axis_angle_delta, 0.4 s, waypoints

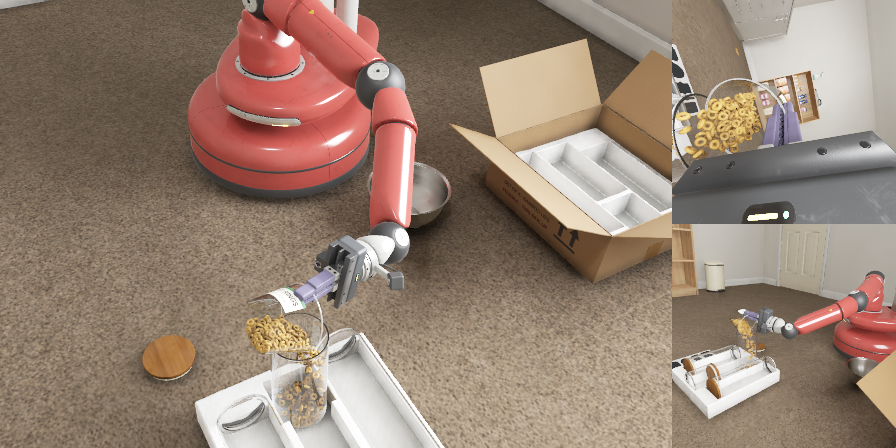R 770 321 322, 89 -42 17, -13 12 98, 3. Camera 1457 553 1138, -71 -19 -67, -28 96 3

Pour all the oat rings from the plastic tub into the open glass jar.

position: -0.6 0.5 -0.3; rotation: -0.66 -0.76 0.01 3.9; gripper: 0.0
